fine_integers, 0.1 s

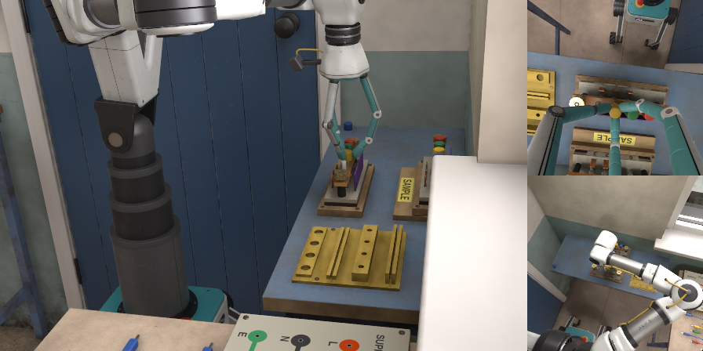R 493 -132 88, 1 1 -100, 38 92 1, 13, tips 0 -12 198, 11 7 199, -12 7 199. Base. Camera 668 -1287 569, -25 88 -41, 97 25 -7
49287,-13230,8771,6087,30750,148,1323,0,-1234,19835,1137,653,19873,-1175,685,19927,0,0,0

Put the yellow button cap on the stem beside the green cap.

49221,-13283,7834,6102,30813,95,1154,0,574,19229,-1285,-711,18871,1385,-828,18765,-2,3,0
